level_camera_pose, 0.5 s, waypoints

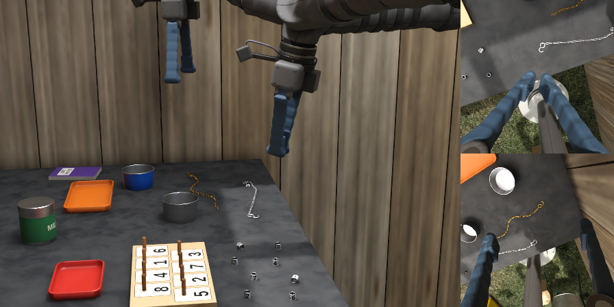R -111 221 1461, 1 100 0, 18 -1 98, 124. L 84 315 1174, -17 98 8, 37 -1 93, 8. Camera 459, 0 27 96, 100 1 0
R472555615501600500518499598124 L521579543483598508537499593008

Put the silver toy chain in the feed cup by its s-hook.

R465555613500600500518500598124 L512597550474596513545500589009
